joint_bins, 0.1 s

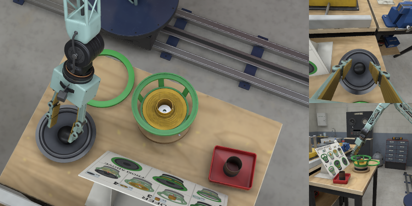R joints -19 44 103 -69 17 -83, 929 214 93, 49 -11 -86, -23 -97 0, 73. Torso joints 147. Camera 1277 687 1661, -32 -14 -94, -39 92 0

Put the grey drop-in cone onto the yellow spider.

128 129 128 125 128 131 106 128
